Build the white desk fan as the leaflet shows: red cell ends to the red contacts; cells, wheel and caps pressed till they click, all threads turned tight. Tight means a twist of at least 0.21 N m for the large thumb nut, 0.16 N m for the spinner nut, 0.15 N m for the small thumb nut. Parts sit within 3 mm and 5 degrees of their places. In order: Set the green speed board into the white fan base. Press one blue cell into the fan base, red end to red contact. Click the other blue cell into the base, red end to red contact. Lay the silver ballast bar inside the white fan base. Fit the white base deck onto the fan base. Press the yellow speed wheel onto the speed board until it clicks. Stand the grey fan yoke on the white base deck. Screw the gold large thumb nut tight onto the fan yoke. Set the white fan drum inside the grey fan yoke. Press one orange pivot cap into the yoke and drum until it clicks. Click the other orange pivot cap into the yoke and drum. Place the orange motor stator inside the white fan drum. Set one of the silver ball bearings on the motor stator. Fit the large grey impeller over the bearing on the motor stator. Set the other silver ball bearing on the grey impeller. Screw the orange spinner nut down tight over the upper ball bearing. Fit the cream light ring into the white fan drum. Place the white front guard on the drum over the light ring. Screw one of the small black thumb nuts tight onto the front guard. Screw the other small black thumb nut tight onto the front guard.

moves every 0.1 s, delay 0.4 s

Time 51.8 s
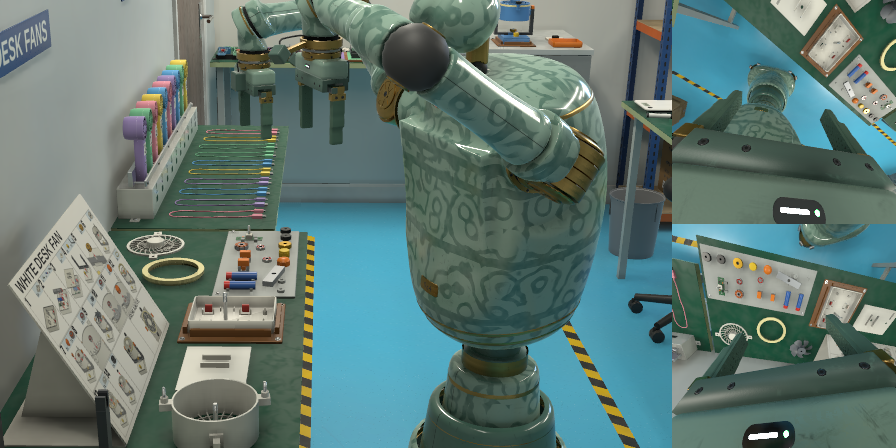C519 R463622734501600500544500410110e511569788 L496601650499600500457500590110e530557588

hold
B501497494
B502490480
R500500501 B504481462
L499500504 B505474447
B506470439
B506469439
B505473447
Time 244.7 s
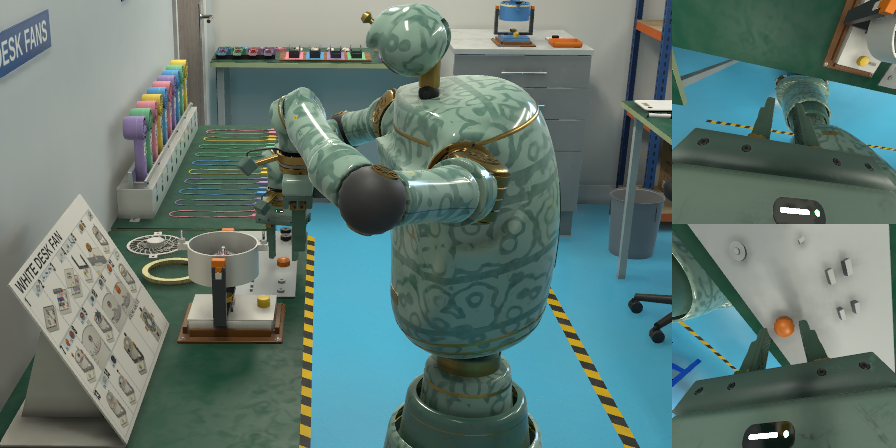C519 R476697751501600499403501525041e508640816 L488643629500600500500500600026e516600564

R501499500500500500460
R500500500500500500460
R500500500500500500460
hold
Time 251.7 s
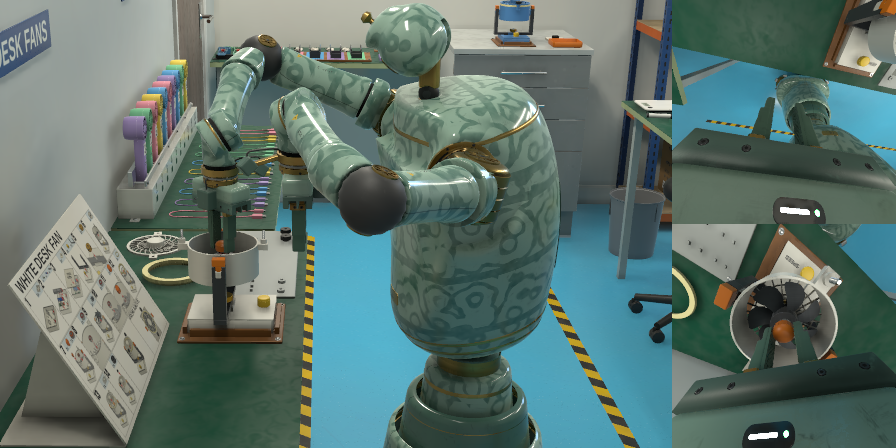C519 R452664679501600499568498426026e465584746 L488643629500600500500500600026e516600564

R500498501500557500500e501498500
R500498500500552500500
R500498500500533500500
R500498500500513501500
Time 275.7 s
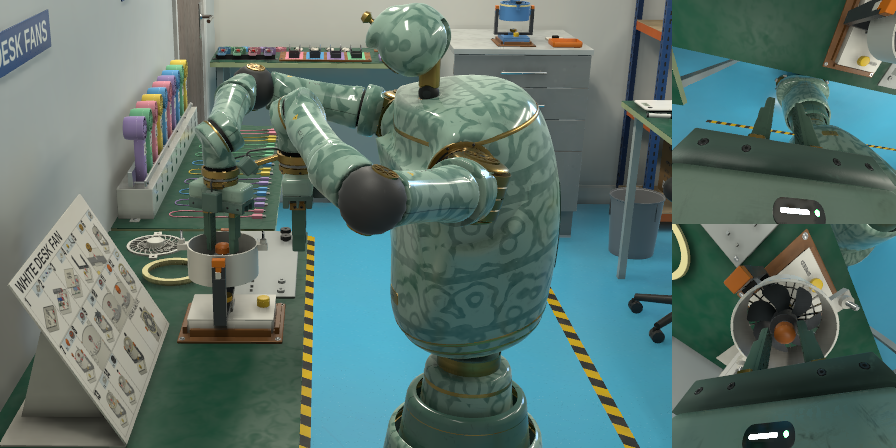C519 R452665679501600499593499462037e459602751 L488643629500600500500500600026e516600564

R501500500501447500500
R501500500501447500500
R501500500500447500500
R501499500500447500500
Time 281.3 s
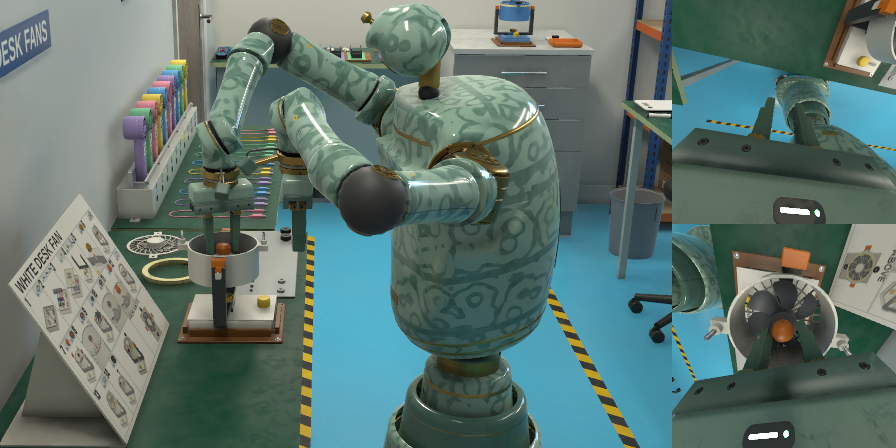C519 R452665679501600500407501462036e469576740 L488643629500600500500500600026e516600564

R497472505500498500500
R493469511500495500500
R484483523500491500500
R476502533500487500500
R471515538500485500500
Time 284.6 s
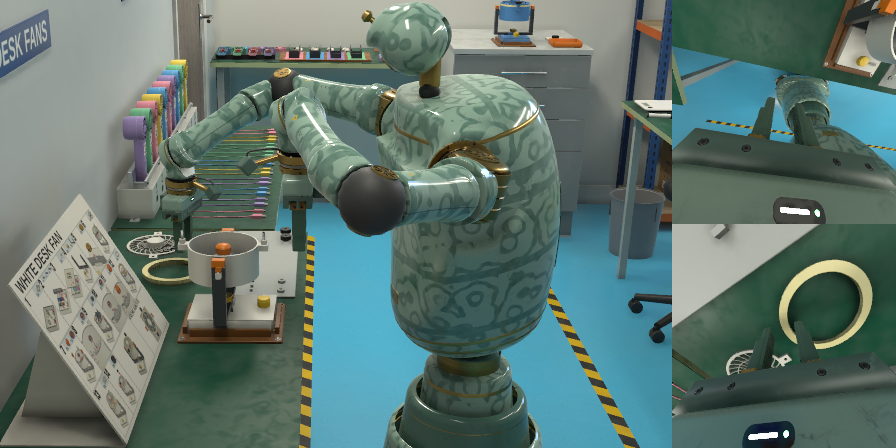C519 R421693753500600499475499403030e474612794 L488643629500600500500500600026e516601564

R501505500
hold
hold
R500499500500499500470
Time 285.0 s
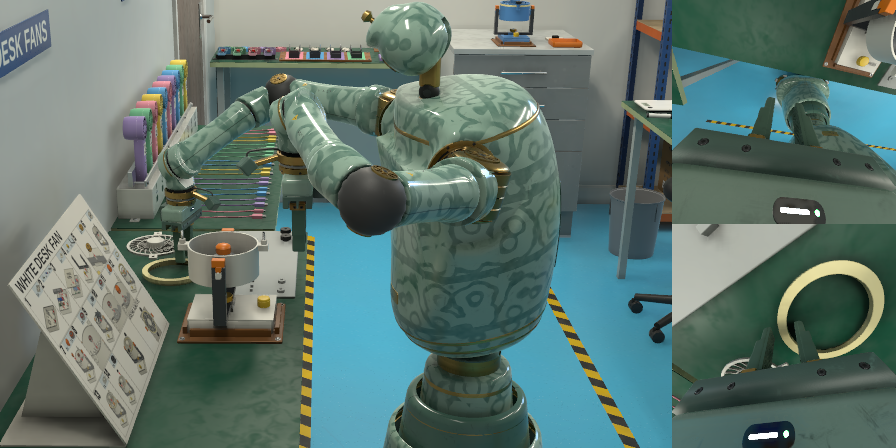C519 R421699753501600500475500403030e473614792 L488643629500600500500500600026e516601564

hold
hold
hold
hold
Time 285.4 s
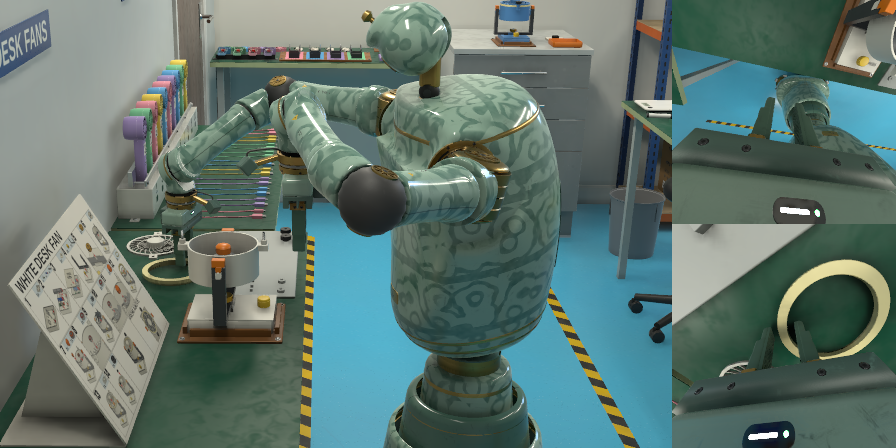C519 R421701753501600500475500403030e473615792 L488643629500600500500500600026e516601564

hold
R500494500
R501487500
R501475500
R501466500e505481505
R500459500
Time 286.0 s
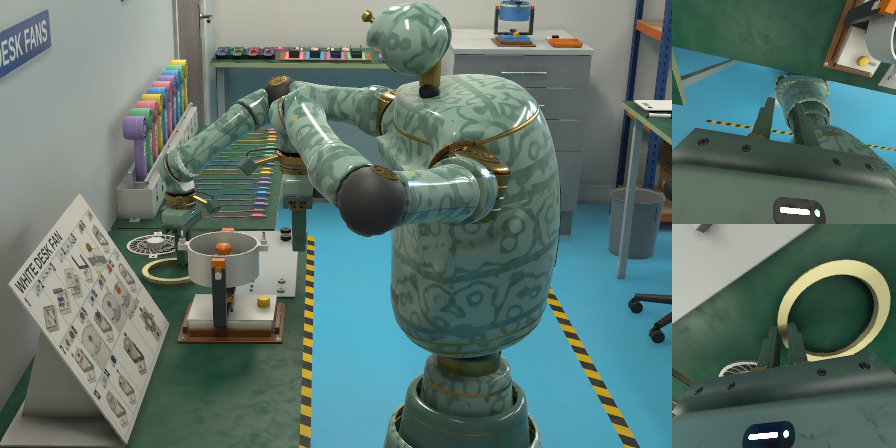C519 R421701753501600500476500403012e473615792 L488643629500600500500500600026e516601564

R501457500
R501455499
R502456498500500500500
R504457492500498500500
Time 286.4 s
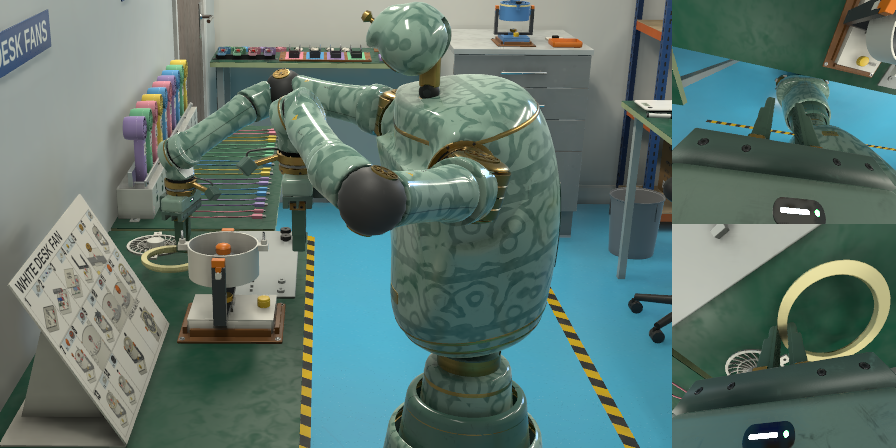C519 R421691753500600499476500403012e474610794 L488643629500600500500500600026e516601564

R506458484500494500500
R510463474500490500500
R513470465500487499500
R516479457500485499500
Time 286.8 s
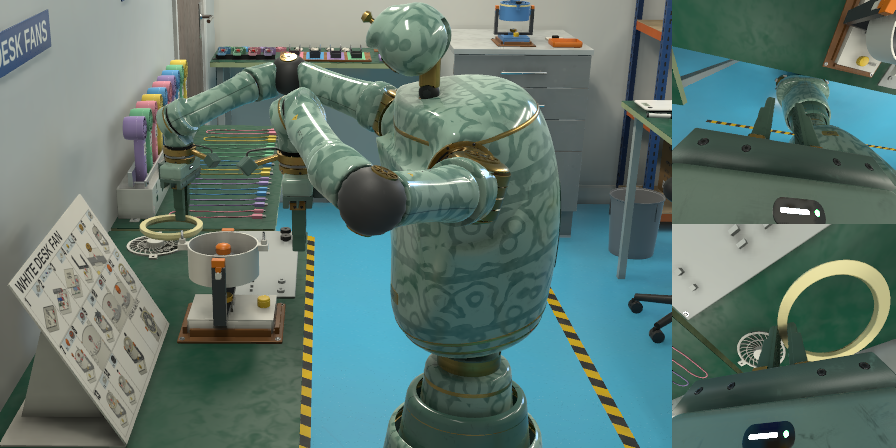C519 R421673752500600500476500403012e477602795 L488643629500600500500500600026e516601564

R518485453499483500500e491484479
R519488450499482500500e490485476
R519489450500482500500e488489473
R519489450500482500500
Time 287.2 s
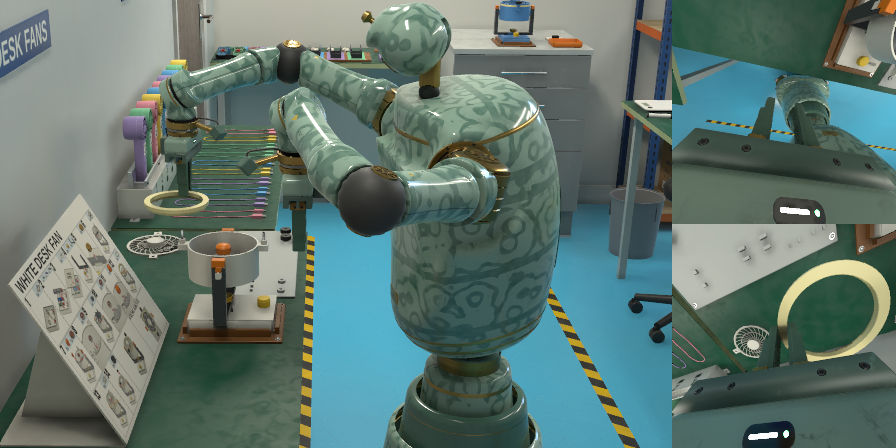C519 R425658742500600500489500401012e476595792 L488643629500600500500500600026e515601564

R519489450499482500500
R518489450499482499500
R518491451499482500500
R516502456499484500500
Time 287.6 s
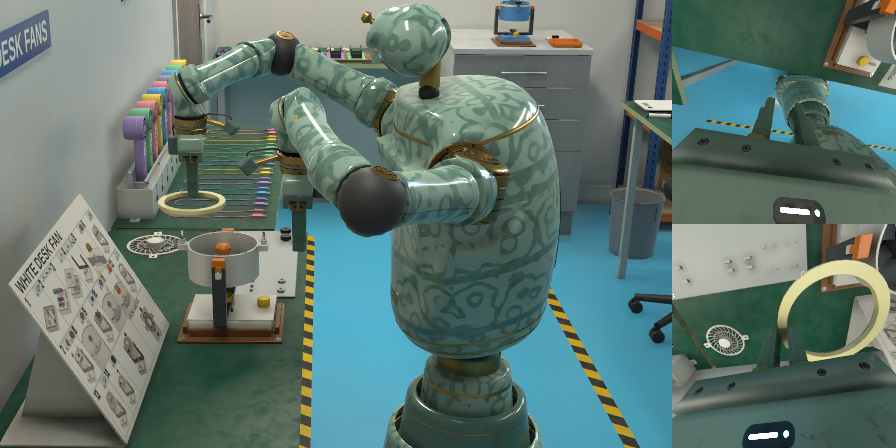C519 R432652722501600500514500401012e472589782 L488643629500600500500500600026e515601564

R513514466500488500500
R508520481500493500500
R503518493499497500500
R501510499
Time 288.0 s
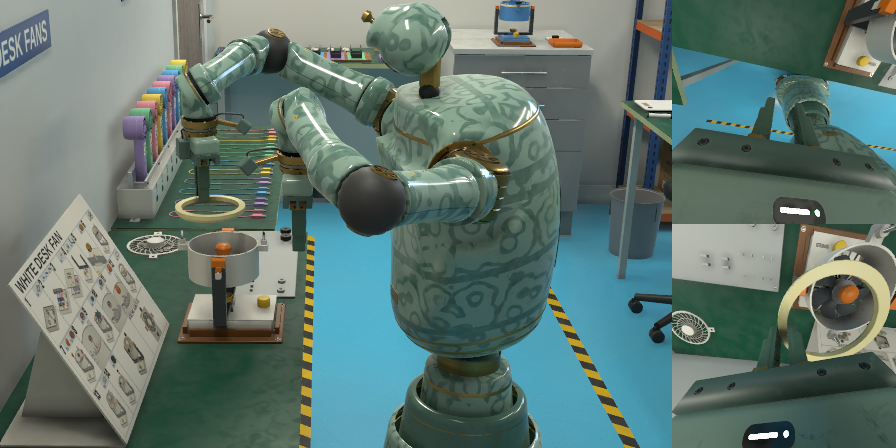C519 R440648701501600500540499408012e467585768 L488643629500600500500500600026e515601564

hold
hold
hold
hold
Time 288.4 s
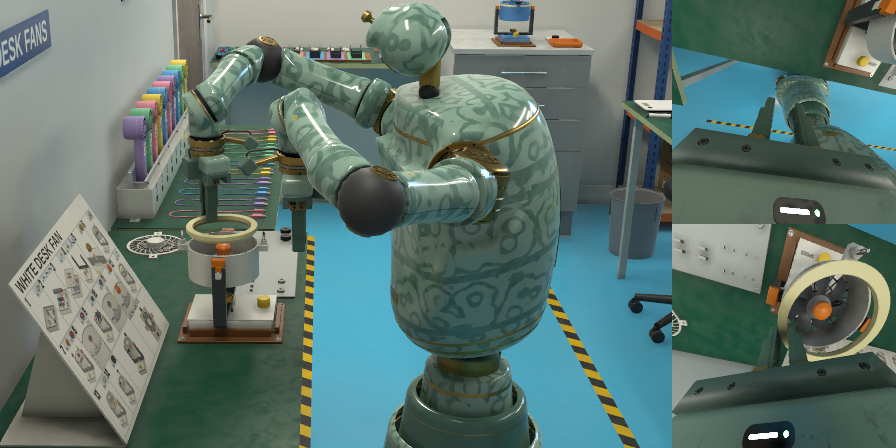C519 R444655691501600500551499414012e464589760 L488643629500600500500500600026e516601564

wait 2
R501503500
R501507500501501501500
R501508501
R502507500
R501506500
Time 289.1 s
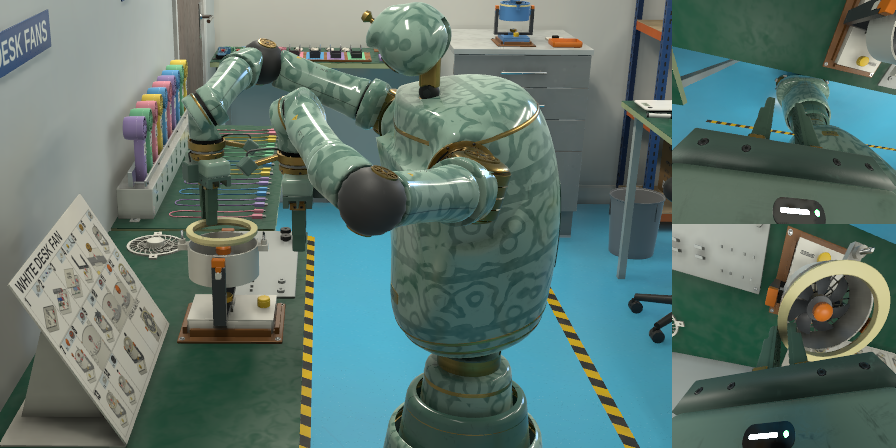C519 R444656691501600499551499414012e464590760 L488643629500600500500500600026e516601564

R501506500
R501505500
R501504501
hold
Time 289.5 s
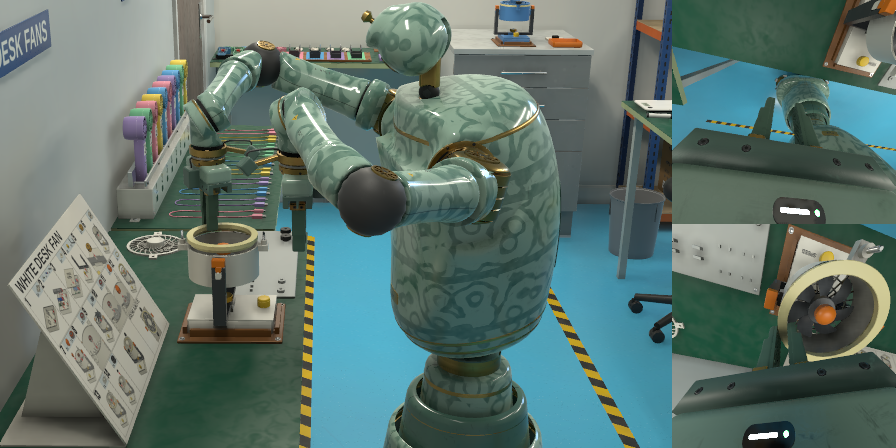C519 R444659691500600500550500413012e463591760 L488643629500600500500500600026e516601564

hold
R500501500
hold
R500501500500500500510
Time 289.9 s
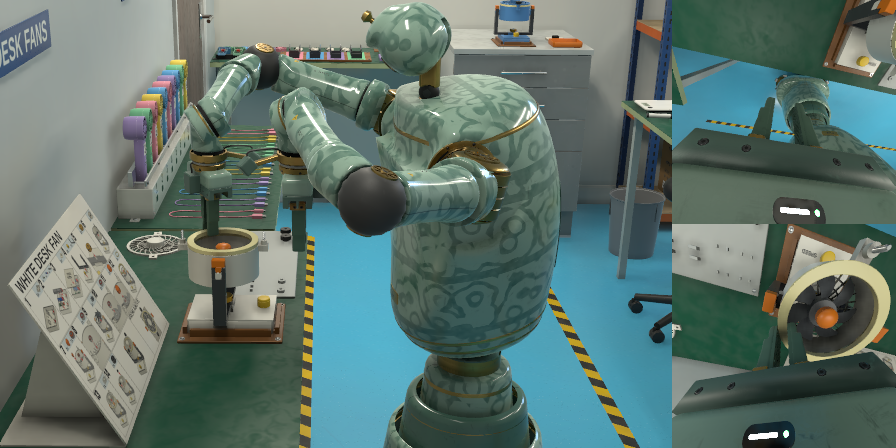C519 R445661691501600500550500413012e463592760 L488643629500600500500500600026e516601564

hold
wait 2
R501491501
R499483504500500500503
R493484516
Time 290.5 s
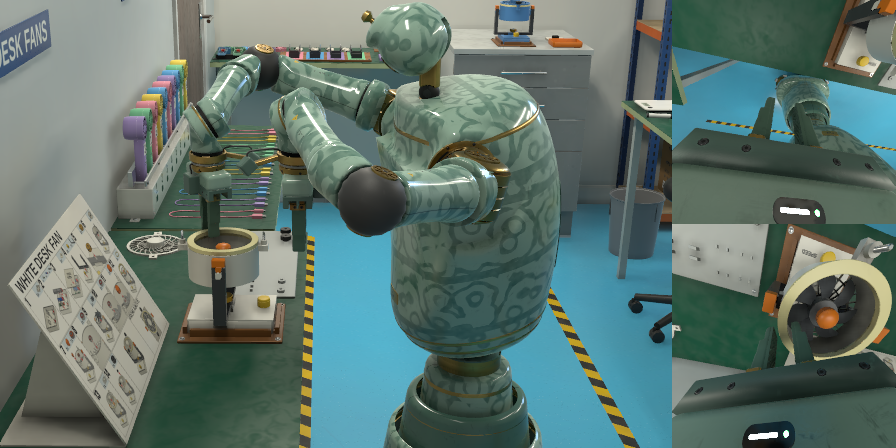C519 R444661691501600500550500414022e463593760 L488643629500600500500500600026e516601564

R486492531500499500504
R480504542
R478515546500498500504
R478520546
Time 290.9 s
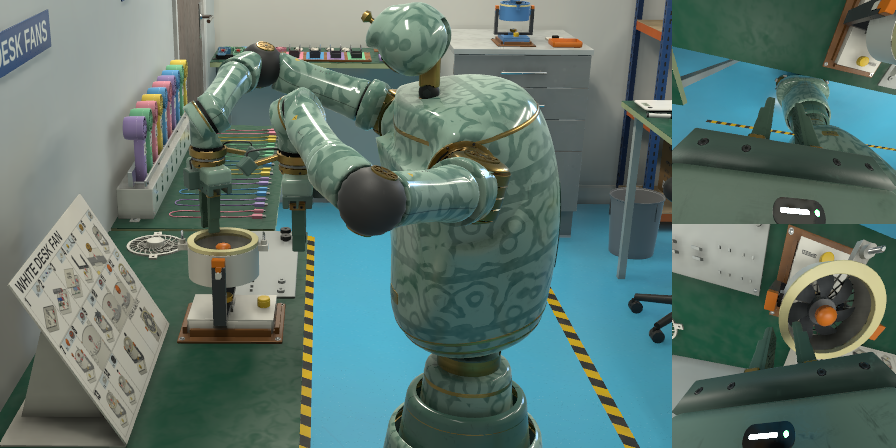C519 R444658692501600500550500413025e464591761 L488643629500600500500500600026e516601564

R477521547501498500503
R477521547
R477521548500498501504
R478521547
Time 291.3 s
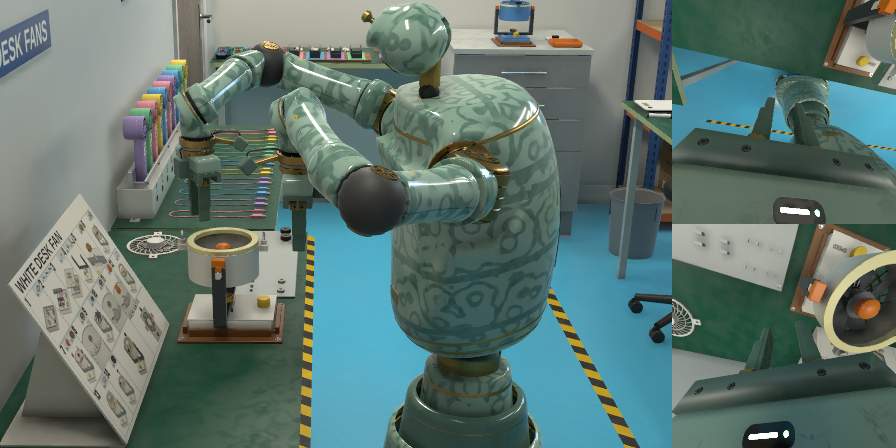C519 R436659707501600500552499414033e466594773 L488643629500600500500500600026e516601564

R478521547500499500504
R478520546500499500500
R478520546500498501504
R478520547500498501500
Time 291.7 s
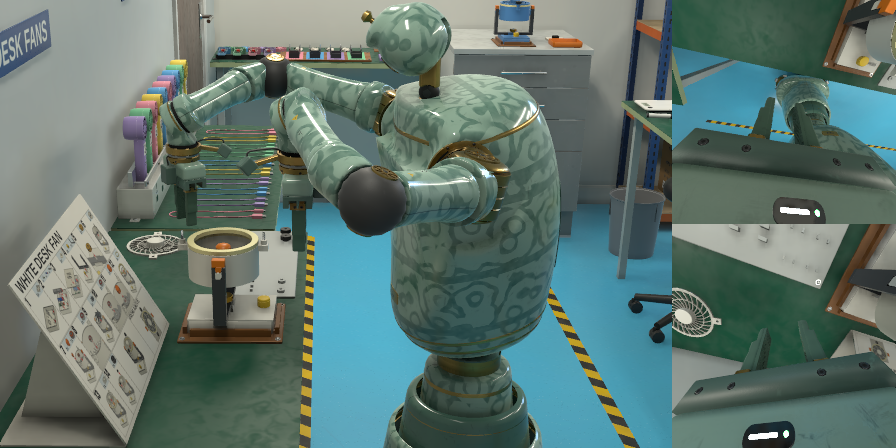C519 R428667724501600500553499415040e469603784 L488643629500600500500500600026e516601564

R478520546501498500503
R478521546
R478521545500499501504e498512498
R478520544500498501500
